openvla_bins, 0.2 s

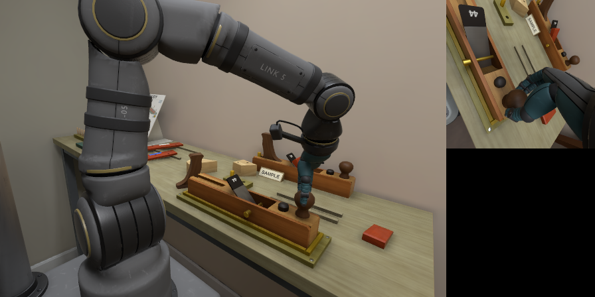R 168 103 487, -12 99 0, 29 3 96, 34, tips 13 14 104, 17 61 106, 3 61 105. Base. Camera 335, 3 -96 -27

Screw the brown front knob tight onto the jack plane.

129 128 127 126 215 151 61 128 128 128 128 128 128 128 128 128 128 128 128
